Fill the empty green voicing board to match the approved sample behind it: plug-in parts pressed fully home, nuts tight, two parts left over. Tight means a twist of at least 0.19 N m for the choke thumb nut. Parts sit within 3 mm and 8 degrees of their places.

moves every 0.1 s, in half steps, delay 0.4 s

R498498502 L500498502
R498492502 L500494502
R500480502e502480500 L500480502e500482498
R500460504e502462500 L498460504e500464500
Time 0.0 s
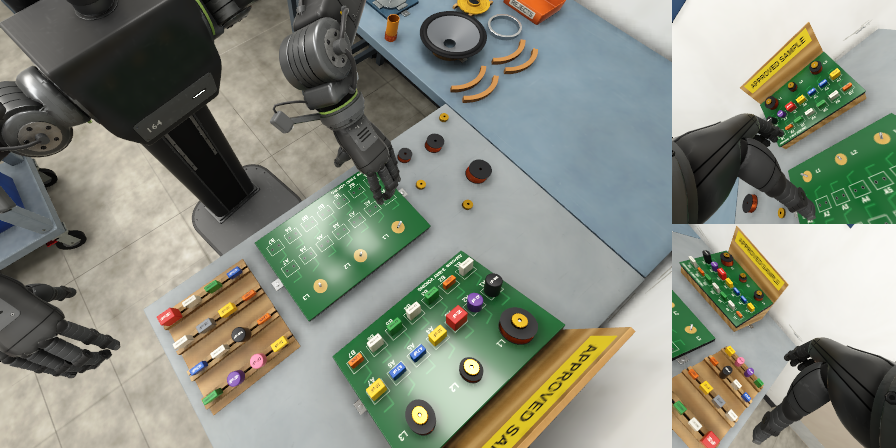C569 R417598256500600500573500431081t513490603i518589604m503590605r489590602l476588586e325560285 L506612313500600500427500569081t513510603i518411604m503410605r489410602l476412586e503561404

R500442504e504446500 L498442504e500448500
R498434504e502440502 L498434504e500444500
R498436504e502440502 L500436502e500444498
R498442502e502442500 L500442502e500446498
R500454502e502446498 L500454502e502448498
R500470502e502460496 Le502462498
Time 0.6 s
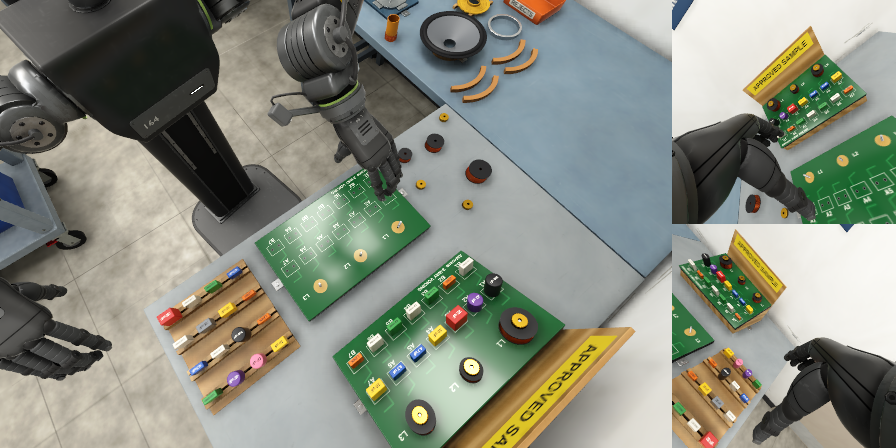C569 R417593256500600500573500431081t513490603i518589604m503590605r489590602l476588586e325556285 L506607313500600500427500569081t513510603i518411604m503410605r489410602l476412586e503557404

hold
hold
hold
hold
hold
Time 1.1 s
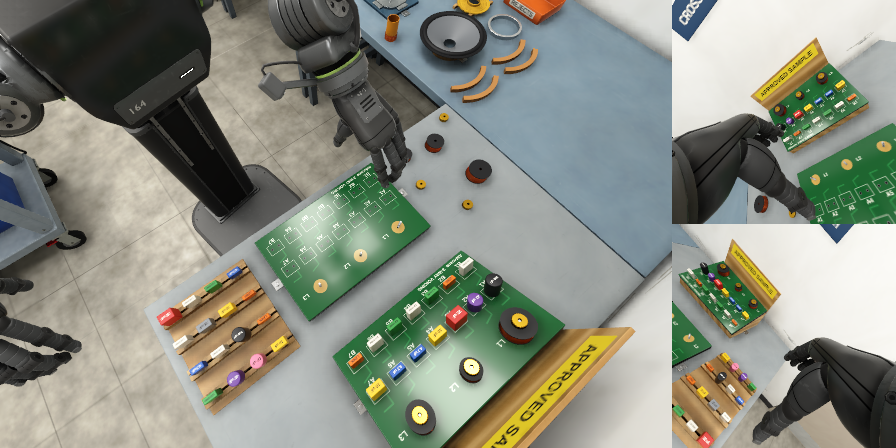C569 R417583256500600500573500431081t513490603i518589604m503590605r489590602l476588586e325545285 L506597313500600500427500569081t513510603i518411604m503410605r489410602l476412586e503546404

B502506495
B505518487
B509531478
L510500510 B513541471
B516550464
B518557459
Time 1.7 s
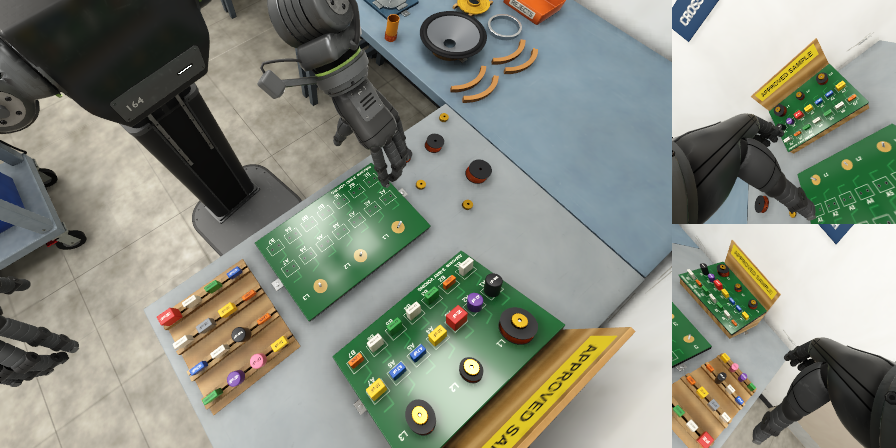C569 R416582256500600500573500431081t513490603i518589604m503590605r489590602l476588586e325544286 L506596313500600500428500569081t513510603i518411604m503410605r489410602l476412586e504545404

B520560456
B520561455
B520559456
B518555459
B515548465
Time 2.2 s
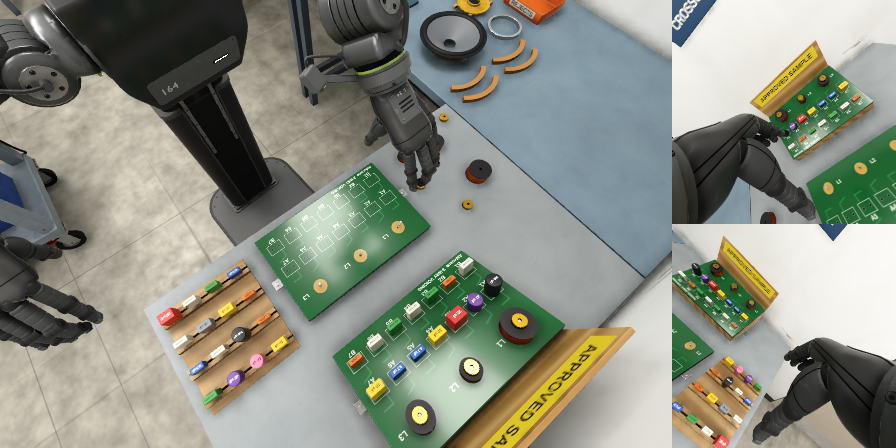C569 R423582266500600500564500423081t513490603i518589604m503590605r489590602l476588586e335544305 L518596311500600500436500577081t513510603i518411604m503410605r489410602l476412586e526545402

B512539472
B509528480
B504515489
hold
hold
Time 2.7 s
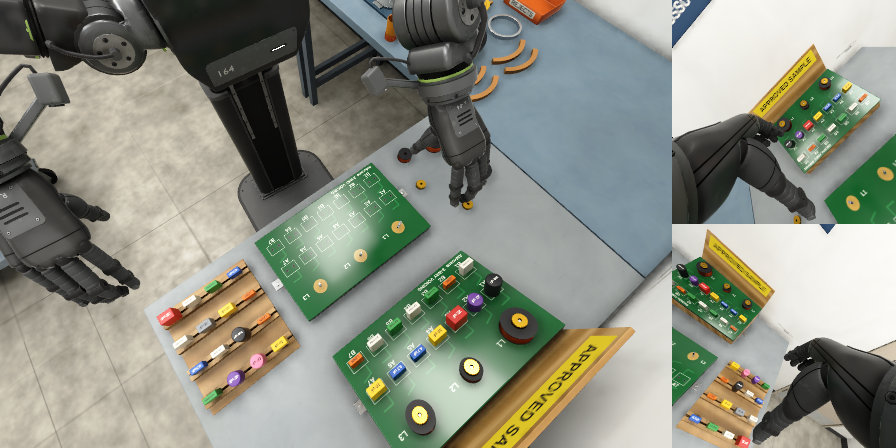C569 R433582276500600500552500414081t513490603i518589604m503590605r489590602l476588586e351544328 L534596306500600500448500586081t513510603i518411604m503410605r489410602l476412586e555545395

hold
hold
hold
hold
hold
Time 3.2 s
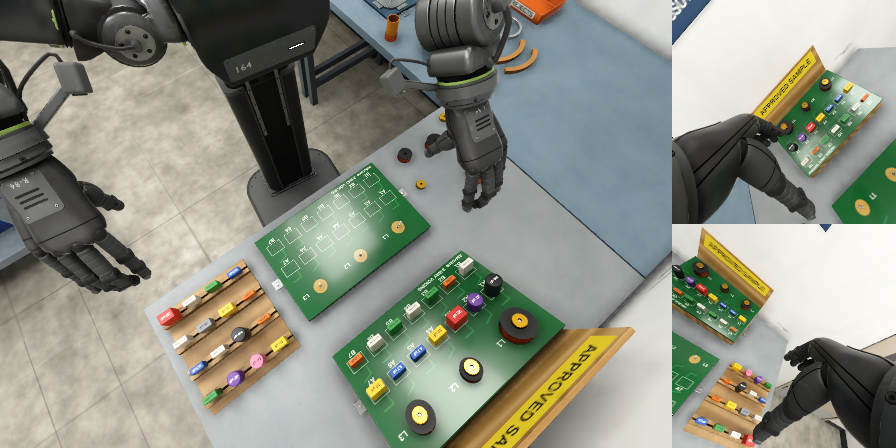C569 R434582278500600500548500412081t513490603i518589604m503590605r489590602l476588586e356544334 L536596305500600500452500588081t513510603i518411604m503410605r489410602l476412586e562545392

hold
hold
hold
hold
hold
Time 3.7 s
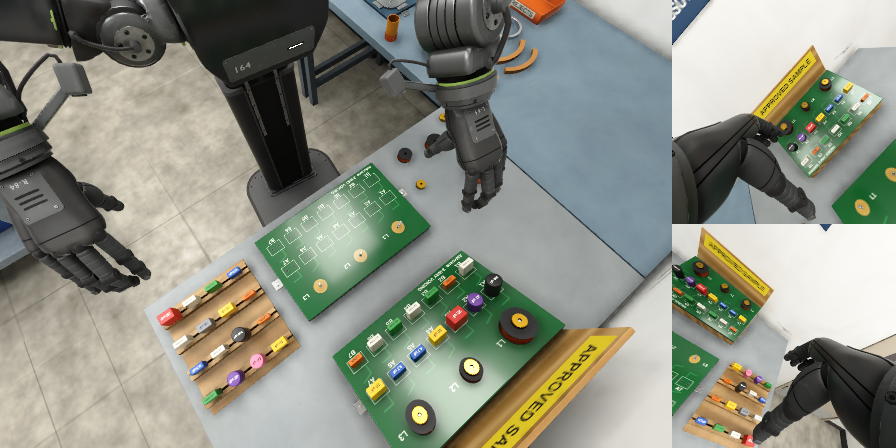C569 R435582278500600500548500412081t513490603i518589604m503590605r489590602l476588586e356544334 L537596305500600500452500588081t513510603i518411604m503410605r489410602l476412586e562545392

Lr500501500
Li501500500m501500500r500517501l501507503
Li502500500r501544490l503531505
Lm502500500r502554465l506551489
Lr502539456l505547465
Ll504525460
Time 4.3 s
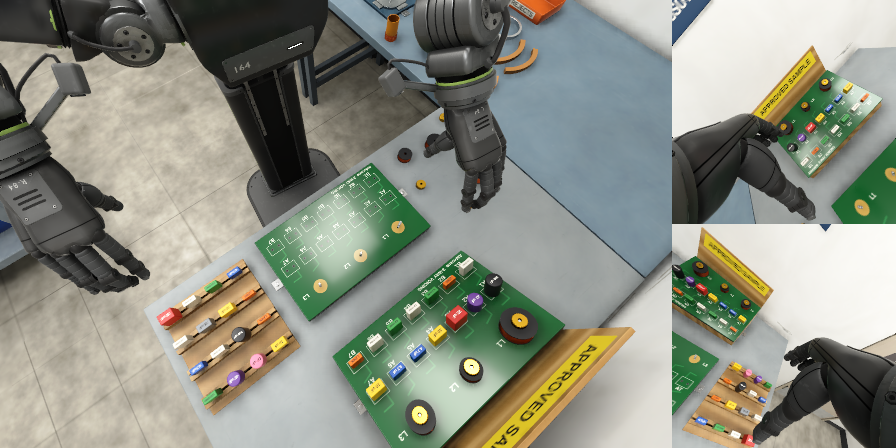C569 R434582278500600500548500412081t513490603i518589604m503590605r489590602l476588586e356544334 L537596305500600500452500588081t513510603i518411604m503410605r489410602l476412586e562545392

Ll501505476
Ll500500493
R498500502 L502498506t500498501i500505501m500503500r500499496l500500497
R492510498500498500500 L513498515t500495501i500508501m500505500
R484522491500494500500 L527498529m500505500
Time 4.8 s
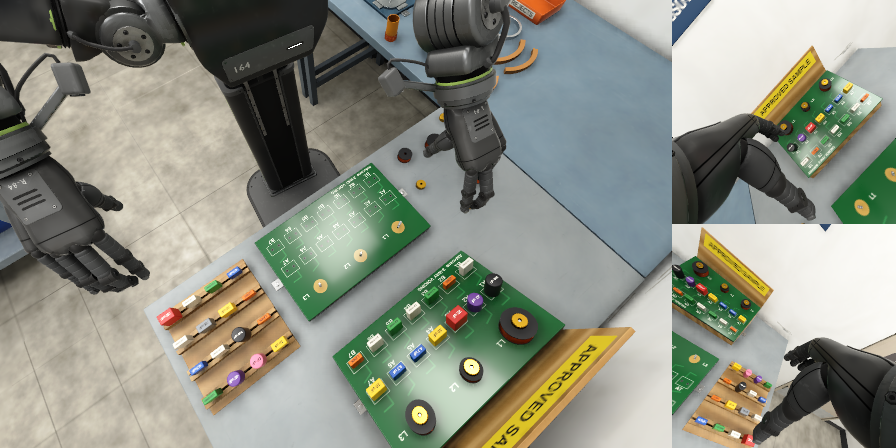C569 R434582278500600500548500412081t513490603i518589604m503590605r489590602l476588586e356544334 L537596305500600500452500588081t513510603i520411604m505410605r492467562l483468560e562545392

R473540483500492500500 L546500546t500495501m500505500
R463554474500492500500 L563500563500498500500t500494501i500502500m500502500
R452568466500492500500 L581500579t500481502i500508501m500508500r500500498l500499498e542526590
R446580462498492500500 L592498590t500497500i500502500m500502500r500499500l500499500e541532604
R440586459498492500500 L598500598t500487501i500506501m500508500r500500499l500499499e539542614
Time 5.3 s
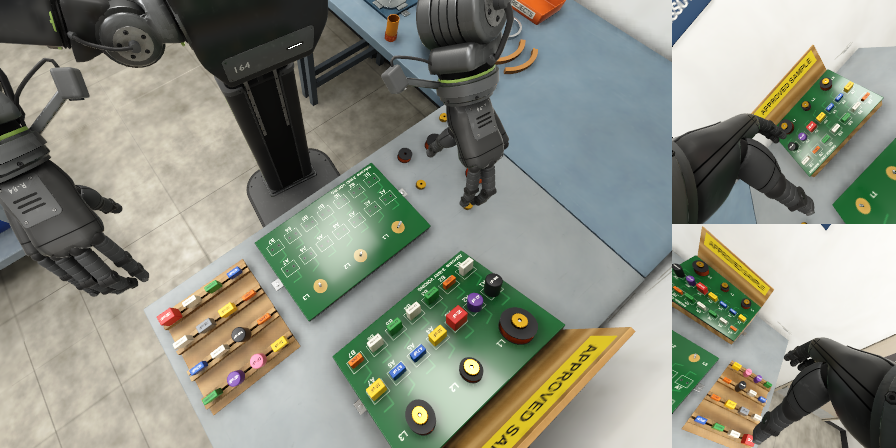C569 R433584277500600500549500413081t513490603i518589604m503590605r489590602l476588586e355546333 L538596306500600500452500588077t513506604i520418605m505415605r492466556l482468550e563545394

R440588459498490500500e472606491 L600500600t500508498i500495499m500498500r500500501l500500501e533552617
R444584460500490502500e480576501 L602500602t500507499e527558615
R450576464500490502500 L604500600502498500500e521566611
R459562472498492502500 L604500602e513568606
R467548479498492502500 L604504602e504568602
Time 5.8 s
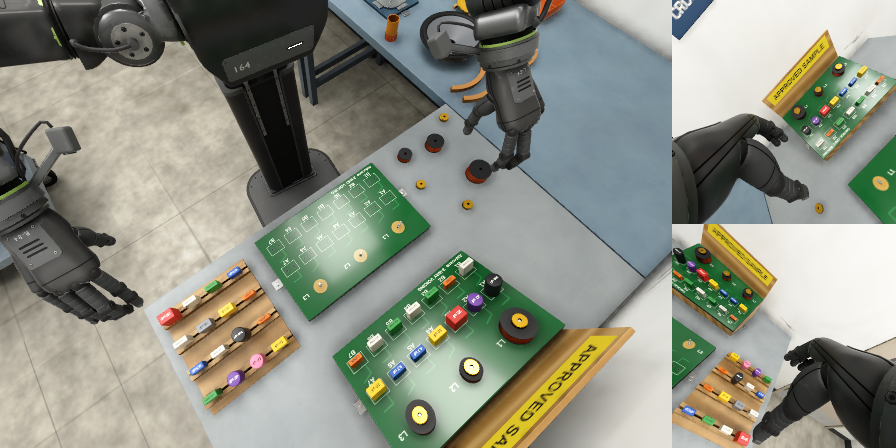C569 R424597270501600500554500416081t513490603i518589604m503590605r489590602l476588586e348562331 L553596320500600499451501587061t513496606i520423606m505421605r492466555l482467550e571551412

R477530487 L602512600500498500500
L596526594
L577558575
L554592554502498500500
R498500502 L529620531
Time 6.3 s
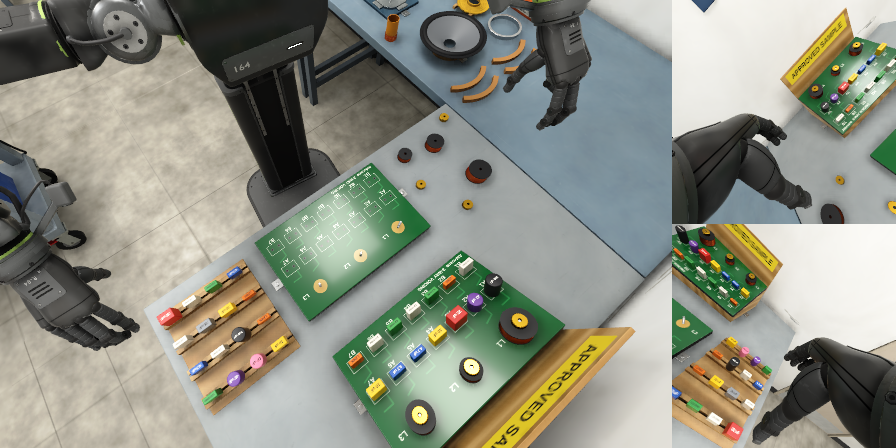C569 R415611263500600500559500420081t513490603i518589604m503590605r489590602l476588586e345570332 L574596340500600500450500587071t513502605i520419605m505419605r492466555l482467550e576564434

L513632515
L502638508
L500640504500498498500
L498640504
L498640504
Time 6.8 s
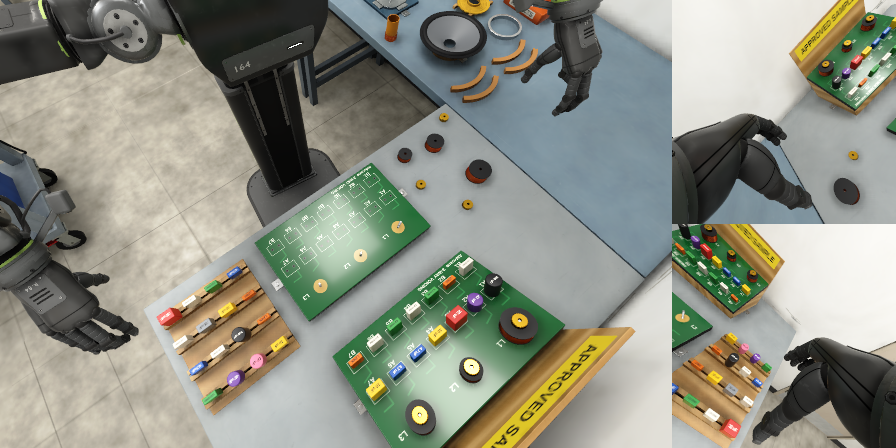C569 R413613262500600500560500420081t513490603i518589604m503590605r489590602l476588586e345571332 L589608353499600500450500586071t513502605i520419605m505419605r492466555l482467550e574578448

L498640502
Re500500498 L498638502e511516472
L498624502498498500500
L498608502
L496582502
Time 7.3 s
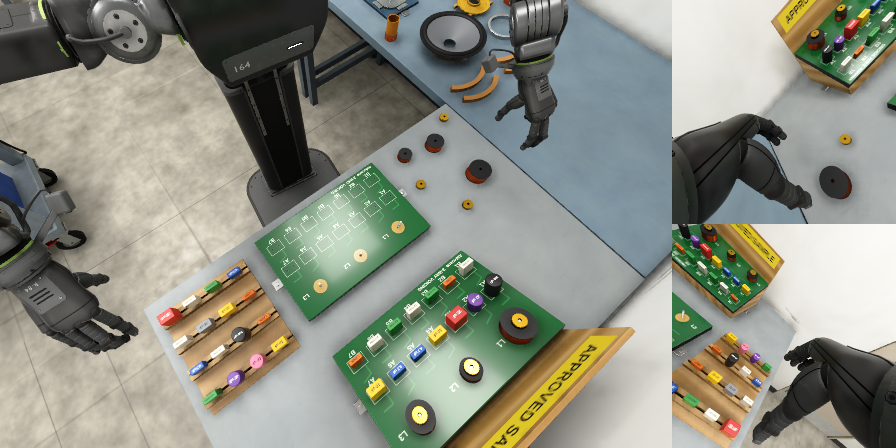C569 R413613262500600500560500420081t513490603i518589604m503590605r489590602l476588586e345570332 L589633354500600500449500586071t513502605i520419605m505419605r492466555l482467550e574583449

L498560502
L498534502
hold
L498506500
hold
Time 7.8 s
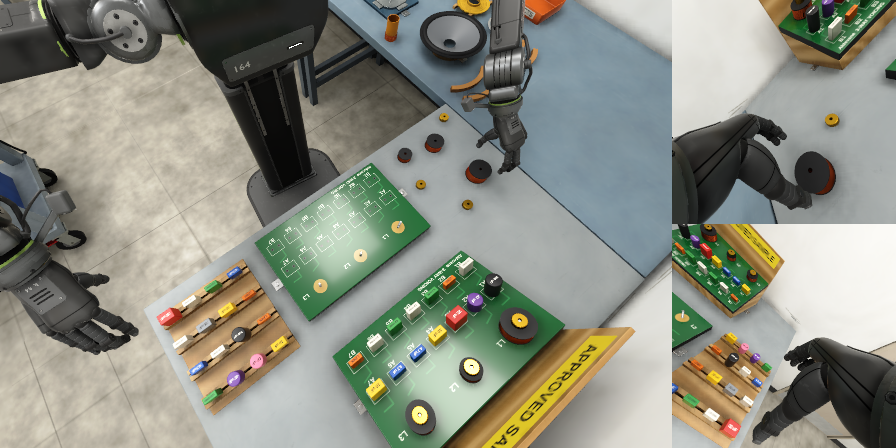C569 R413613262500600500560500420081t513490603i518589604m503590605r489590602l476588586e345570332 L589660354500600500448500585071t513502605i520419605m505419605r492466555l482467550e576585443

hold
hold
hold
hold
R498498504 L498498504
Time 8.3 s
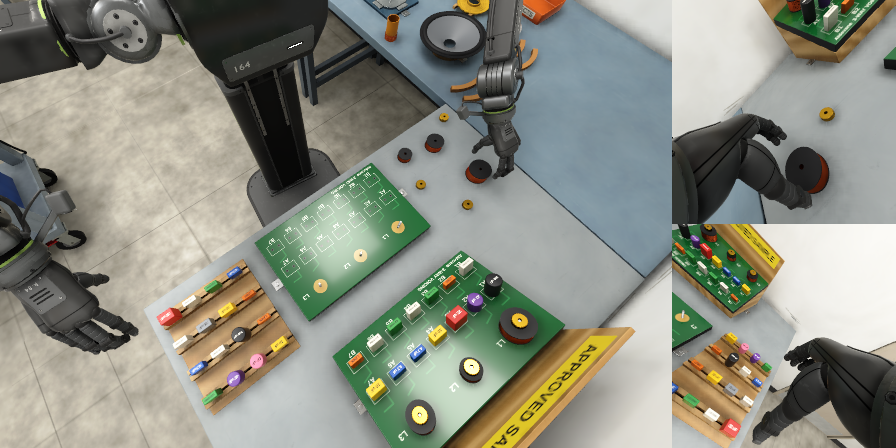C569 R413613262500600500560500420081t513490603i518589604m503590605r489590602l476588586e345570332 L589664354500600500448500585071t513502605i520419605m505419605r492466555l482467550e577586441

L498496504
hold
R498498504
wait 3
L500508500
L498520500
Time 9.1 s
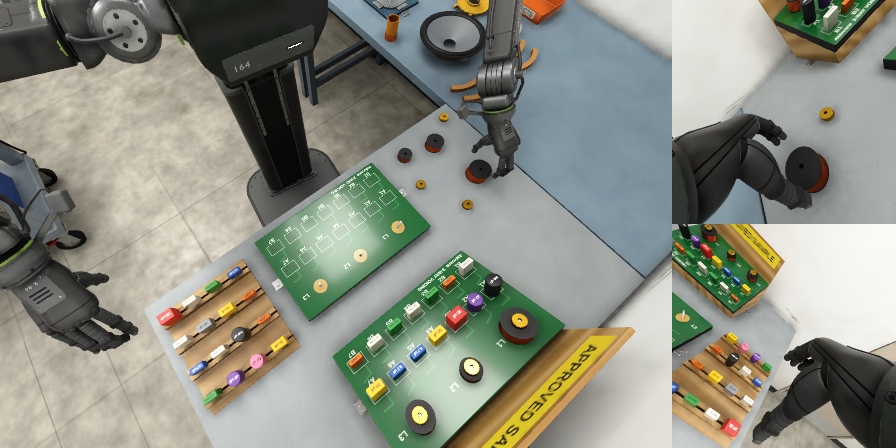C569 R413613262500600500560500420081t513490603i518589604m503590605r489590602l476588586e345570333 L589664354500600500448500585071t513502605i520419605m505419605r492466555l482467550e577586442

L498534500
L498542500
L498544502
L498538502t500498500i500504500m500503500
L500528502t500496500i500506500m500505500
L500518502t500496500i500507500m500505500
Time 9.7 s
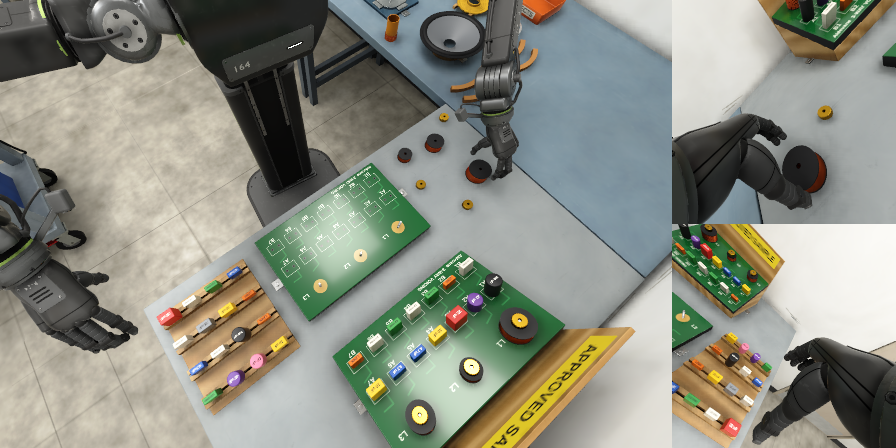C569 R413613262500600500560500420081t513490603i518589604m503590605r489590602l476588586e345569333 L589667354500600500448500585071t513502605i520419605m505419605r492466555l482467550e577587440

Lt500496500i500507500m500505500
L498504500t500496500i500506500m500505500
Lt500496500i500506500m500505500
Lt500496500i500501500m500505500
Lt500496500m500505500
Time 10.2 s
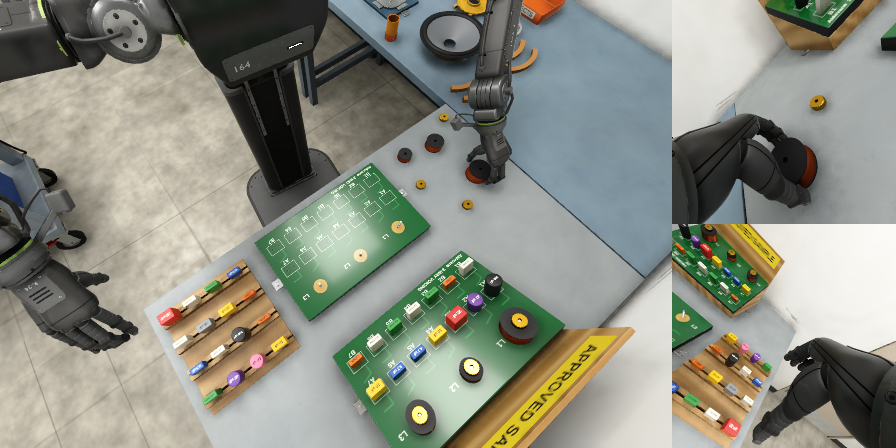C569 R413613262500600500560500420081t513490603i518589604m503590605r489590602l476588586e345569333 L589674354500600500448500585063t513499605i520424605m505423605r492466555l482467550e578588437

Lt500499500i500502500m500501500
Lt500488500i500508500m500506499r500500499l501500499
Lt501475497i499515499m500512498r500500497l501500498
Lt502466493i499518498m500517496
L500498502l501500498
L500492504500498500500t502466492i498519497m499517495r500500498l500500498
L500482502r500500498
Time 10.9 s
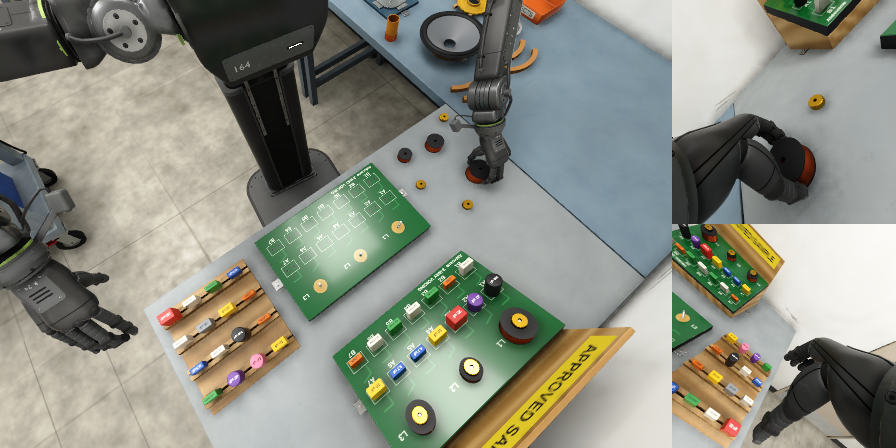C569 R413613262500600500560500420081t513490603i518589604m503590605r489590602l476588586e345569333 L589675354500600500448500585052t513494605i520430605m505429605r492466555l482467550e578589437

L500462502500496500500r500500498l500500498
L496440500m500517496r500500498
L484418493500496500500
L469404481r500500498l500499498
L440418459500496500500
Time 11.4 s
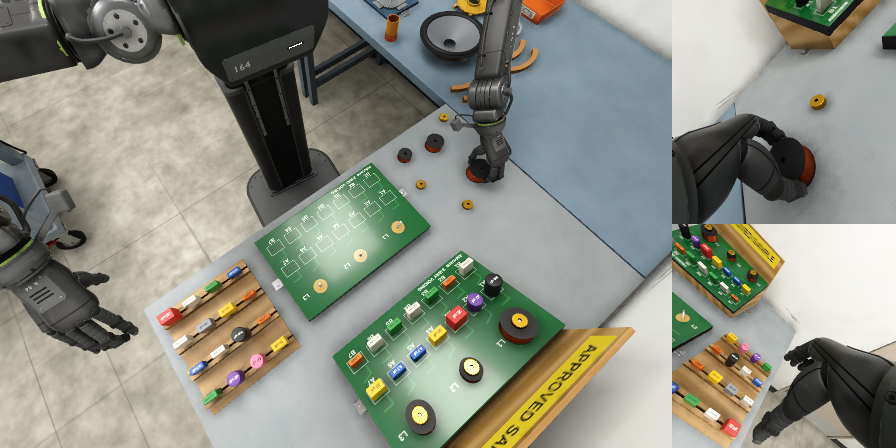C569 R413613262500600500560500420081t513490603i518589604m503590605r489590602l476588586e345569333 L589673354500600500447500585050t513493605i520431605m505430605r492466551l482467547e578589437

L413440440
L391468425500496500500r500499499l500499499
L382484419
L378492417500496500500e511496373
L378494417
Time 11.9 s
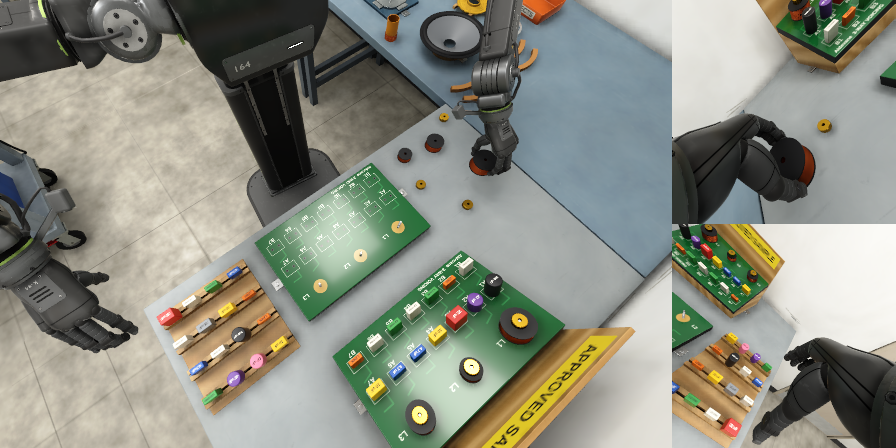C569 R413613263500600500560500420081t513490603i518589604m503590605r489590602l476588586e345569333 L583659350500600500445500583050t513493605i520431605m505430605r492467549l482466544e577586440

L376496417r499499499l500500499
L378496417500498500500
L380496419500496502500e470506357
L389496425e462506368
L401496436498496502500e459508386
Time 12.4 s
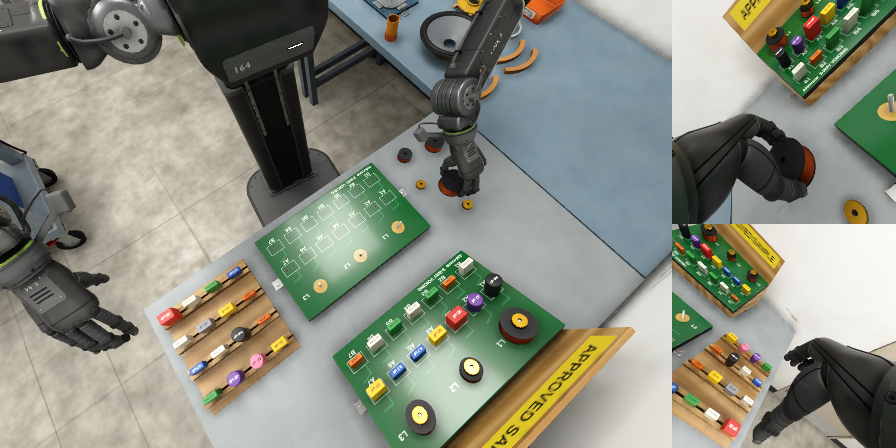C569 R413613262500600500560500420081t513490603i518589604m503590605r489590602l476588586e345570333 L561656334500600500443500582050t513493605i520431605m505430605r492466548l482465543e579585420

L420498447e458500402
L442502464498496500500e465494425
L465504477e474492449
L482504491e483492469
hold
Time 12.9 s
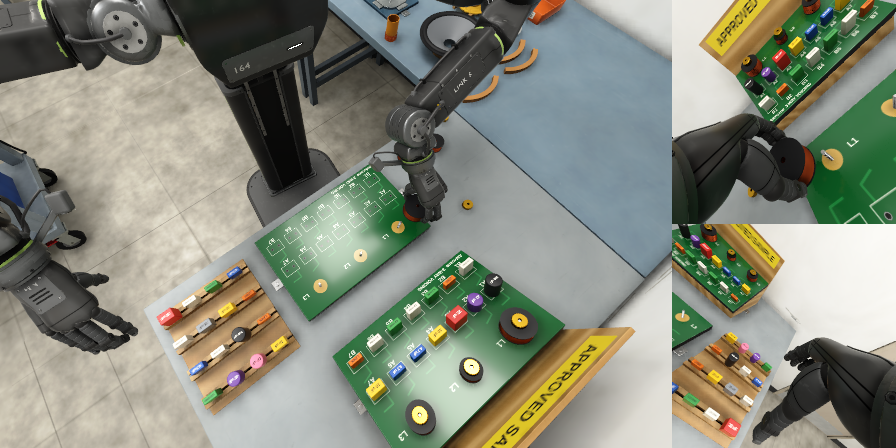C569 R413613262500600500560500420081t513490603i518589604m503590605r489590602l476588586e345569333 L539656318499600501441499581050t513493605i520431605m505430605r491465547l482465543e574587393

hold
hold
hold
L500496502
L500498500
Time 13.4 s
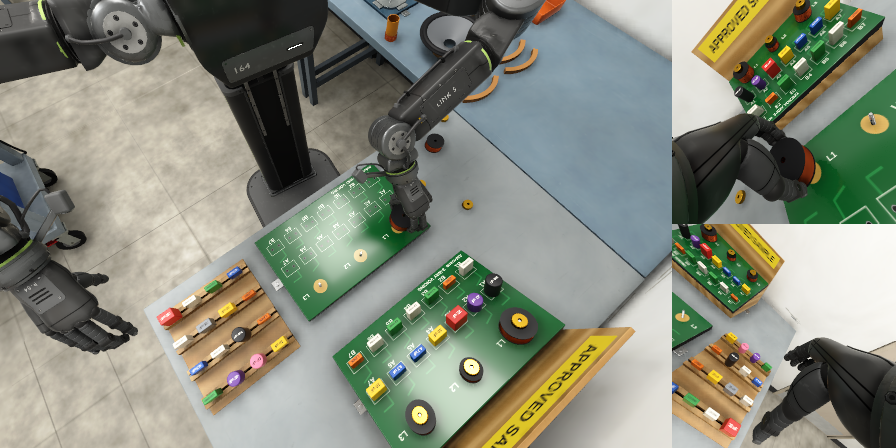C569 R413613262500600500560500420081t513490603i518589604m503590605r489590602l476588586e345569333 L532658314500600500440500580050t513493605i520431605m505430605r491465547l482465543e569586383

L500502500
L498508500
L500510502
L500512502
L500512502
L500512502
L500512504
L500512504
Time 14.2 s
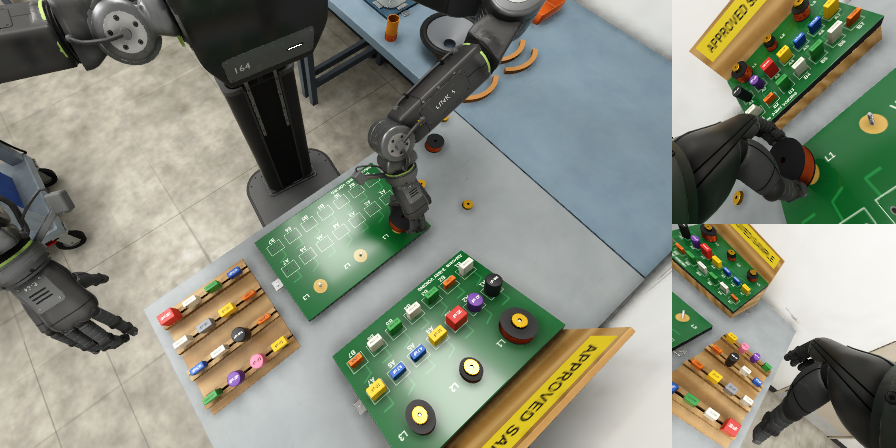C569 R413613262500600500560500420081t513490603i518589604m503590605r489590602l476588586e345570333 L532659314500600500440500580050t513493605i520431605m505430605r491465547l482465543e569586383

L500512504
L500512502
L500514502
L500514502
L500514504
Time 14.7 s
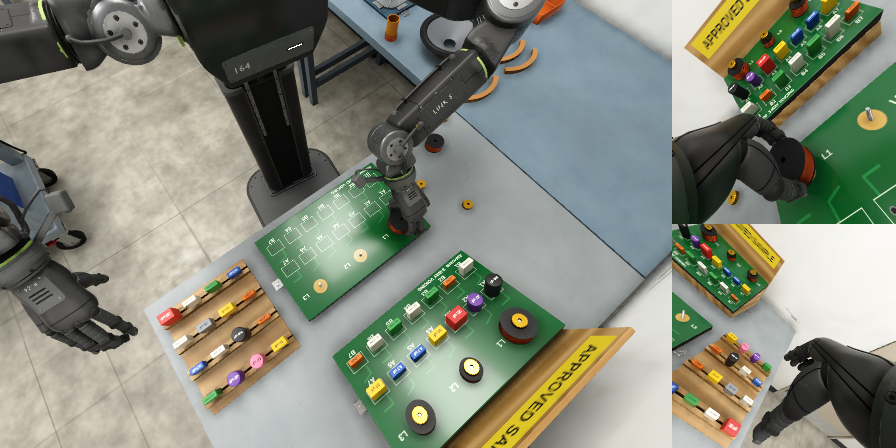C569 R413613262500600500560500420081t513490603i518589604m503590605r489590602l476588586e345570333 L532662314500600500440500580050t513493605i520431605m505430605r491465547l482465543e569588382

L500512502
L500512502
L500512502
L500512504
L500512504
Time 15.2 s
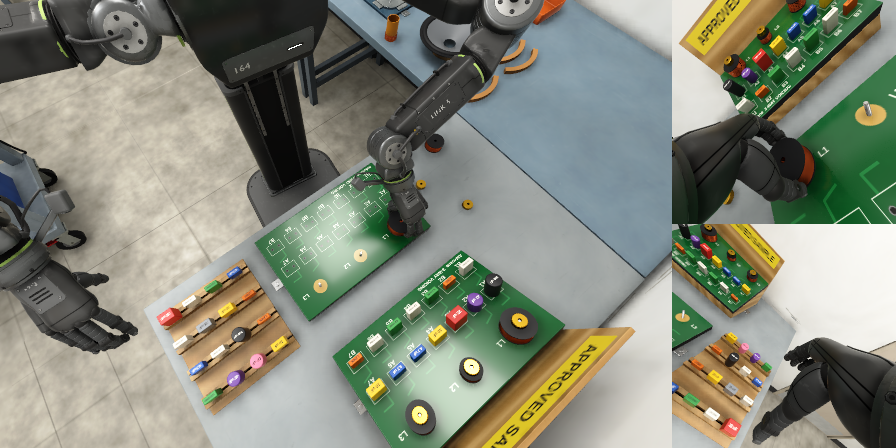C569 R413613262500600500560500420081t513490603i518589604m503590605r489590602l476588586e345570333 L532665314500600500440500580050t513493605i520431605m505430605r491465547l482465543e568590382

L500508504
hold
hold
hold
L500500502t502471495i499516498m501514497r500499500
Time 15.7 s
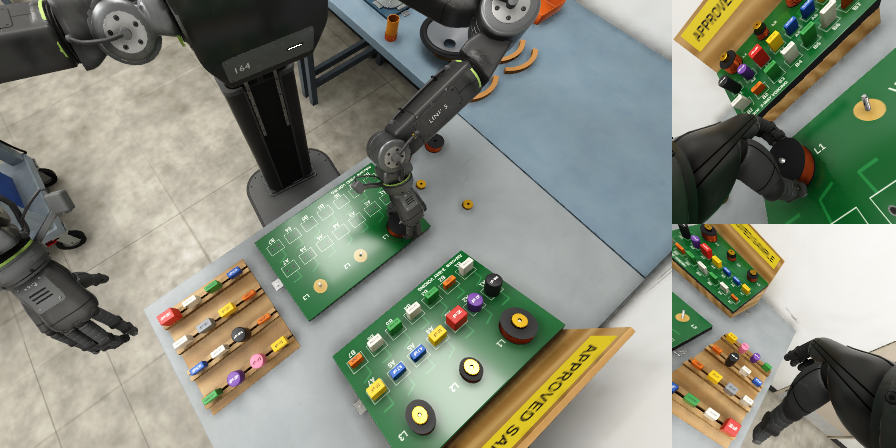C569 R413613262500600500560500420081t513490603i518589604m503590605r489590602l476588586e345570333 L532668314500600500440500580050t513493605i520431605m505430605r491465547l482465543e568592381

L500498502t501488499i499507499m500506499
Lt500501500i500499500m499500500r500501500
Lt500501500m499499500r500501500
Lt500501500i500498500m500498500
Lt500501500i500498500m500498500
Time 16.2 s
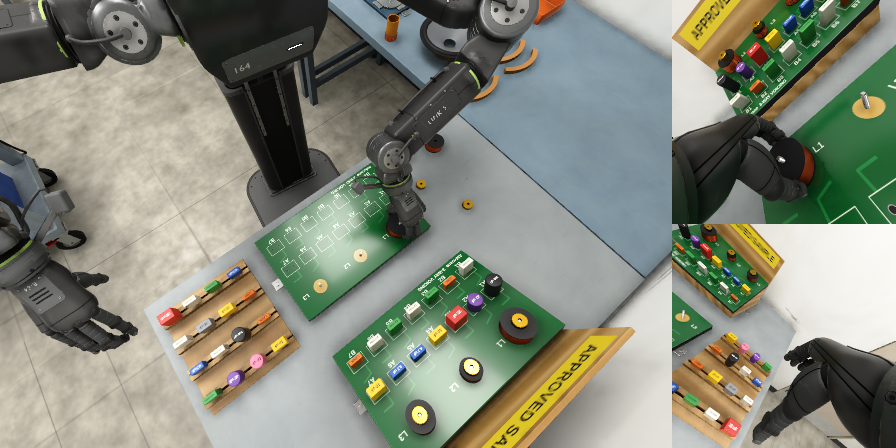C569 R413613262500600500560500420081t513490603i518589604m503590605r489590602l476588586e345570333 L532669314500600500440500580050t513493605i520431605m505430605r491465547l482465543e568593381

Lt500504500i500495500m500496500
Lt500508499i500491500m500491500r500500502l500500502
Lt500507500r500501505l500501503
Lt500504500m501495500r500501504l501502505
Ll500501503
Lt500499500r500500502
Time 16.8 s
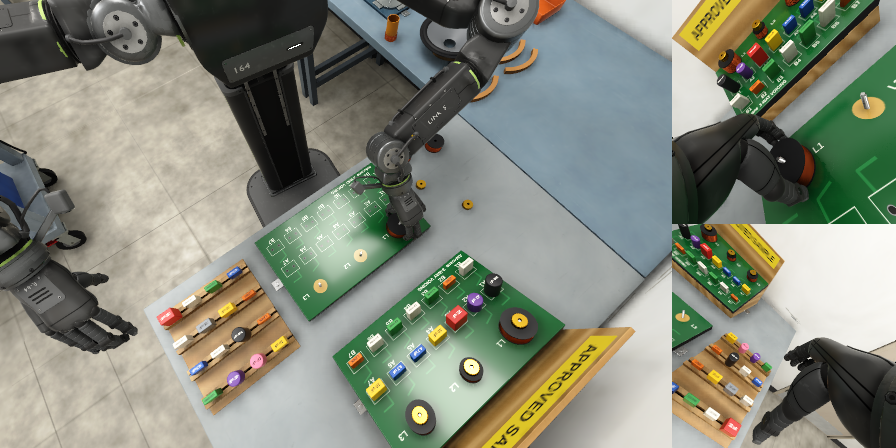C569 R413613262500600500560500420081t513490603i518589604m503590605r489590602l476588586e345570333 L532669314500600500440500580057t512497605i520427605m504427605r491465547l482465543e568593381

Ll500500501
Lr500500502l501500501
Lr500500502l501500501
Ll500500501
Lr500500502l500500501
L500496502l500500501
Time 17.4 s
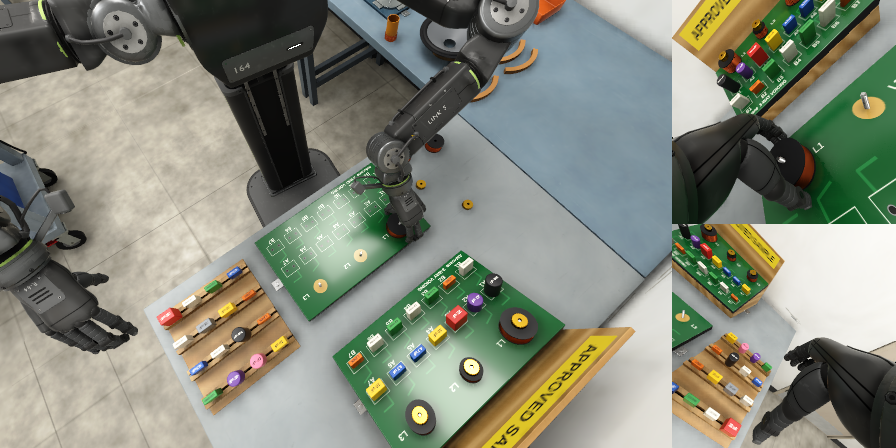C569 R413613262500600500560500420081t513490603i518589604m503590605r489590602l476588586e345570333 L532669314500600500440500580071t512503604i520419605m505419605r491466553l481467547e568593381

L502494502
L502486502500512500500l501500501e502484502
L502476504500526500500t500498500i500502500m500502500
L500460510500540500500t500494500i500506500m500505500
L503450520500546500500
L508450542500548500500t500495500i500506500m500505500
L511462564500548500500t500495500i500505500m500505500
L514476581500550500500t500498500i500502500m500501500e536470597
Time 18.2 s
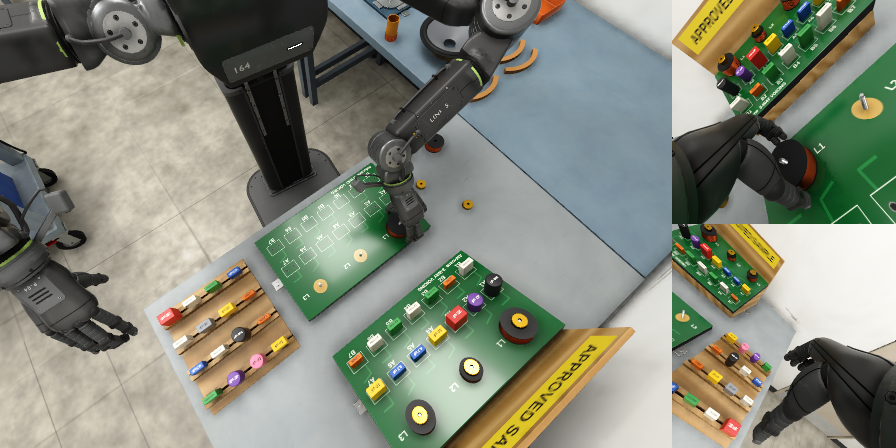C569 R413613262500600500560500420081t513490603i518589604m503590605r489590602l476588586e345569333 L532667314500600500444500583070t512502604i520420605m505419605r491466556l482467550e568591382

L514486591500550502500t501488500i500506500m500505499r500500499l500500499
L514494597500550502500t500499500i500501500m500501500r501500500l500501500e529494619
L516498597500550502500t501487499i500507500m500507499r500500499l500500499e521502623
L516500599500550500500t500503500i500498500m500500501r500500501l500500501e516512629
L516500597500550500500e508512632
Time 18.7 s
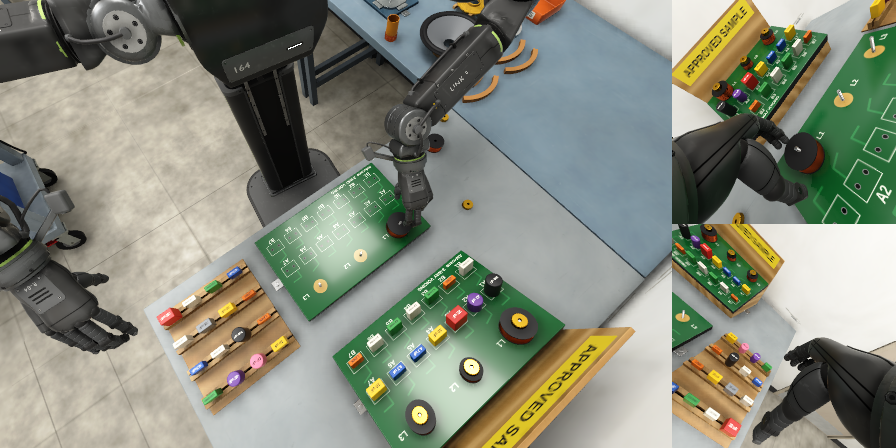C569 R413613262500600500560500420081t513490603i518589604m503590605r489590602l476588586e345569333 L534659322500600500473500596055t513495604i520428605m505427605r491466556l482467550e575584395

L516500597500550500500e498516630
L514500597502550502500m500499500e489516627
L514502597502550502500e481516623
L514504597500550502500r500500499e475514615
L514512593500550500500
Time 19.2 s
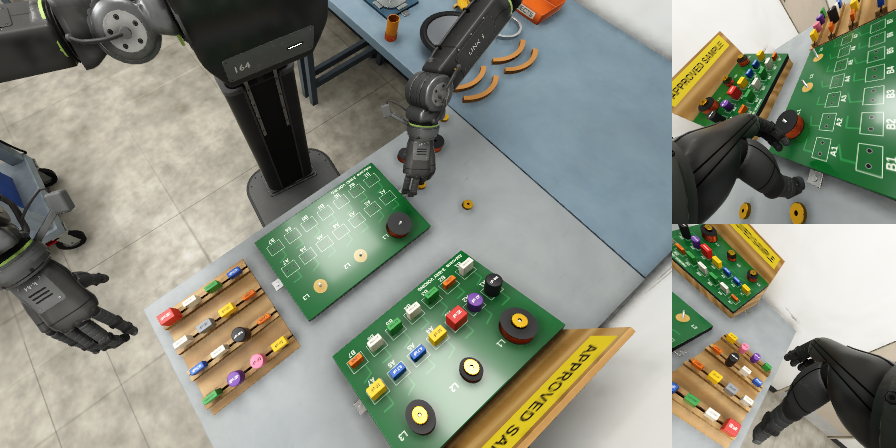C569 R413613262500600500560500420081t513490603i518589604m503590605r489590602l476588586e345570333 L536658339500600500504500600044t513487604i520432605m505430605r492466555l482467549e579584420

L514524587500550500500
L511538566500550500500
L506548542500550502500
L503548522500550502500
L500540510500548500500
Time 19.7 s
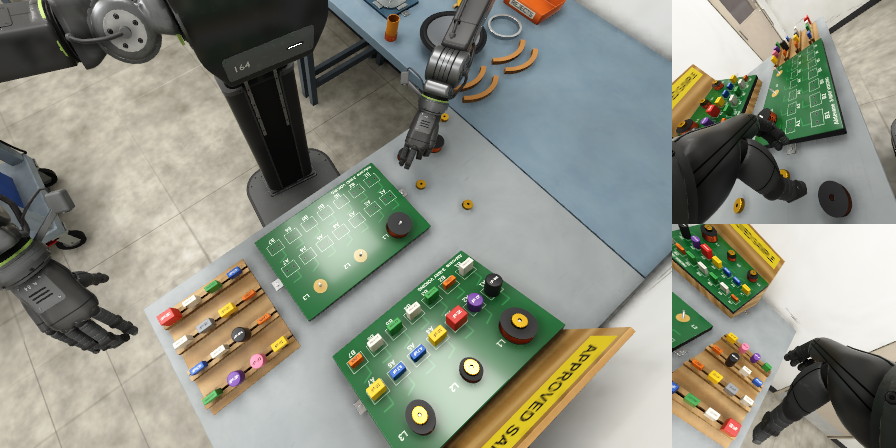C569 R413613262500600500560500420081t513490603i518589604m503590605r489590602l476588586e345570333 L540659359500600500540500592051t513492605i520429605m505429606r492466556l482467550e576587444

L500526504500538500500
hold
hold
hold
hold
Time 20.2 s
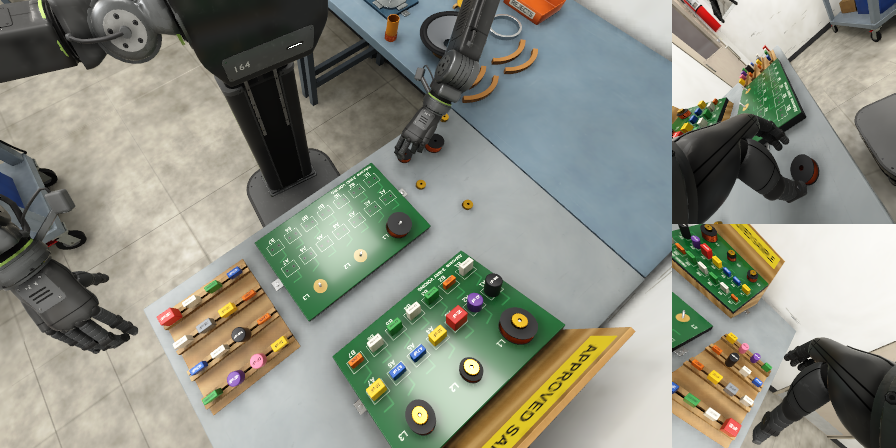C569 R413613262500600500560500420081t513490603i518589604m503590605r489590602l476588586e345570333 L541667368500600500568500573051t513492605i520429605m505429606r492466555l482467550e575588446

hold
L500510502
L500520502
L500530502
L500532502t500497500i500503500m500503500
L500528502t500495500i500505500m500505500
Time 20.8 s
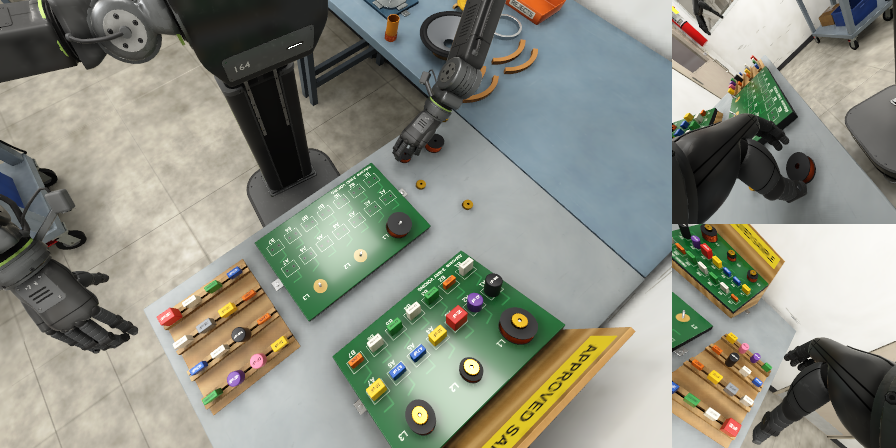C569 R413613262500600500560500420081t513490603i518589604m503590605r489590602l476588586e345570333 L541669368500600500575500566051t513492605i520429605m505429606r492466555l482467550e576588443

L500520502i500505500m500505500
Lt500496500i500505500m500505500
Lt500496500i500505500m500506500
Lt500496500i500505500m500506500
Lt500496500i500505500m500506500
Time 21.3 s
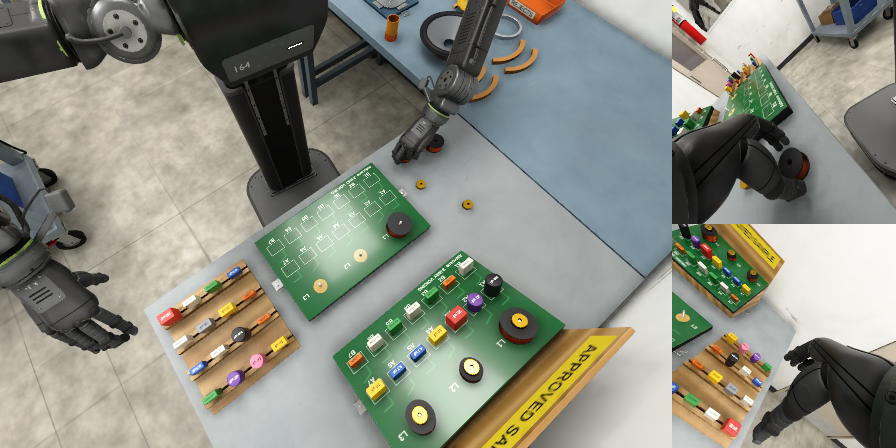C569 R413613262500600500560500420081t513490603i518589604m503590605r489590602l476588586e345570333 L541674368500600500575500566046t513490605i520431605m505431606r492466555l482467550e577589441

Lt499496500i500505500m500501500
Lt499500500i500501500m500501499
Lt500491498i500503499m500505498l500500499
Lt501483496i499506498m500509497r500500498l500500498
Lt502477494i499510498m500511497
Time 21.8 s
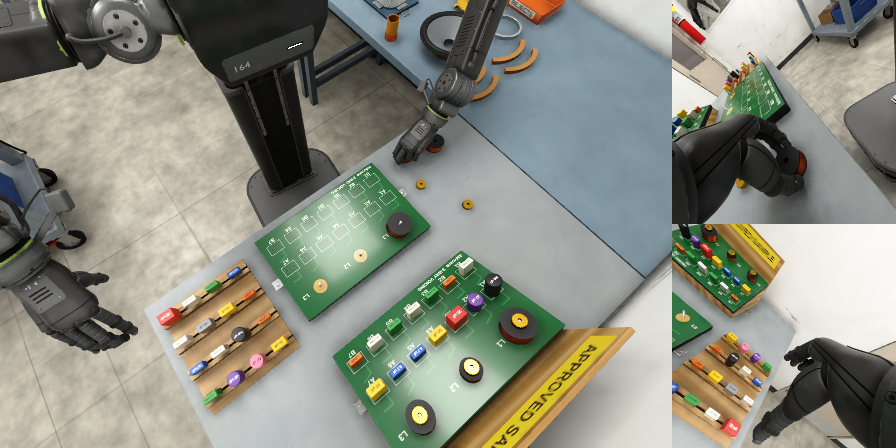C569 R413613262500600500560500420081t513490603i518589604m503590605r489590602l476588586e345570333 L541676368500600500575500566035t513485605i520438605m505438606r492466555l482467550e577590440

L500498502500496500500r500500497l501500498
L500492502502484500500i499511498m499512497l501499498
L498482502500470500500m499512496r500500498
L498462502500458500500r500500498l500500498
L498442500500452500500
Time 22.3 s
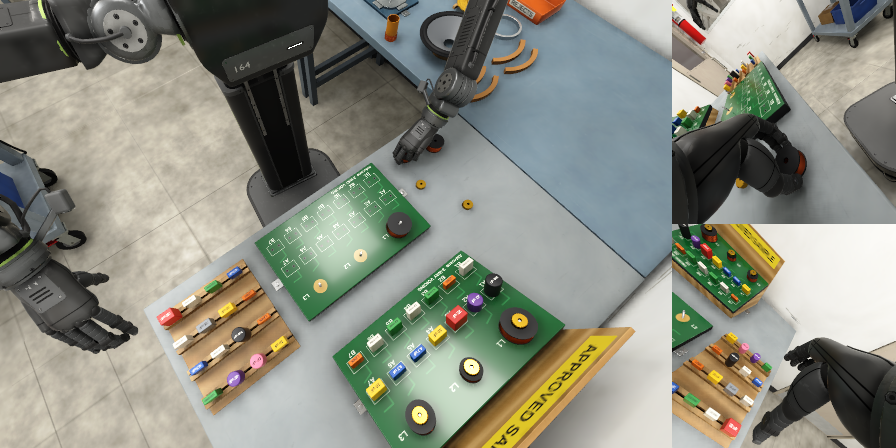C569 R413613262500600500560500420081t513490603i518589604m503590605r489590602l476588586e345570333 L542676368500600500575500566031t513483604i520439605m505439605r492466554l482467549e577590440

L493420486500452500500r500500498l500500498
L485408469500450500500
L471422435500450498500t502478494r500500498l500499498
L458446406500450498500e526504411
L447470380498450500500e532514362
